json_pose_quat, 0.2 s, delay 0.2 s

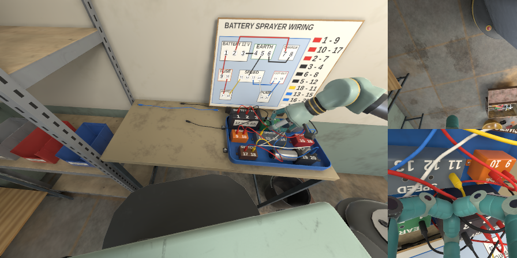R 403 -407 103, 26 40 -88, 51 72 48, 2, tips 0 -8 130, 9 4 132, -8 4 132. L 220 382 326, 0 0 -100, 0 -100 0, 142, tips 0 82 147, 71 -41 147, -71 -41 147. Base. Head -10 50. Camera 99 -14 531, 63 -11 -77, -17 -99 0
{"right": {"position": [0.403, -0.407, 0.103], "rotation": [0.068, 0.291, 0.925, 0.237], "gripper": 0.002, "thumb": [0.000, -0.008, 0.130], "index": [0.009, 0.004, 0.132], "middle": [-0.008, 0.004, 0.132]}, "left": {"position": [0.220, 0.382, 0.326], "rotation": [0.000, -1.000, 0.000, 0.001], "gripper": 0.142, "thumb": [0.000, 0.082, 0.147], "index": [0.071, -0.041, 0.147], "middle": [-0.071, -0.041, 0.147]}, "base": [0.000, 0.000, 0.000], "head": [-0.173, 0.874]}

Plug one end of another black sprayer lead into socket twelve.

{"right": {"position": [0.403, -0.407, 0.088], "rotation": [0.069, 0.291, 0.924, 0.238], "gripper": 0.000, "thumb": [0.000, -0.007, 0.130], "index": [0.003, 0.001, 0.128], "middle": [-0.002, 0.002, 0.128]}, "left": {"position": [0.220, 0.383, 0.326]}}
